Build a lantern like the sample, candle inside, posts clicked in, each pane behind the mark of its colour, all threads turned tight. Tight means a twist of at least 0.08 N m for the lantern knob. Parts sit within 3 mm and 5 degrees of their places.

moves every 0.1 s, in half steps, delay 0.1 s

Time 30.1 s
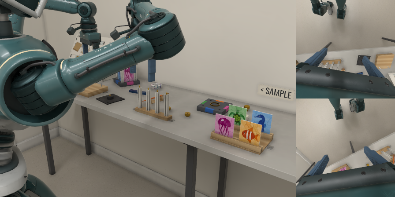C521 R493568481500600500446500584110e508524407 L439574552499600500447500585110e366507566

hold
B503500503
B512501512
B525502525
B538503538
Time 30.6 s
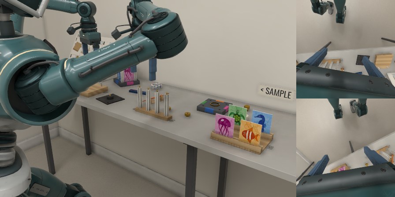C521 R495568484500600501445499583110e510524410 L439573555499600500445500584110e366507567

B549504548
B557505557
B562506562
B565507566
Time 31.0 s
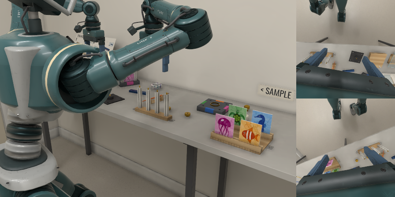C521 R506568512500600501433499574110e529524437 L440574573499600500433500575110e366507573

B566507566
B565507565
B559506560
B552505553
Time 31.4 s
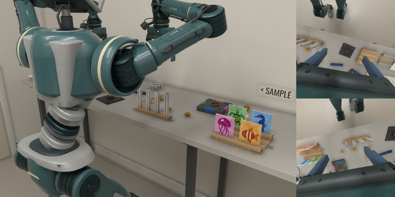C521 R513568550500600500420500560110e550524481 L437574598499600500420500560110e364507583

B543504543
B532503532
B520502520
B508500508
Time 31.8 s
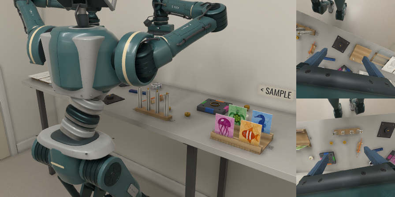C521 R513569574500600500414500550110e559524513 L432574612499600499414500551110e361507590

hold
hold
hold
hold
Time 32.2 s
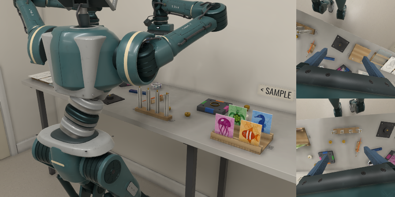C521 R513568574500600500413500550110e560524516 L432574612499600500413500550110e361507591

hold
hold
R529514493500506500500
R558530484500514500487
R585544477500520500500
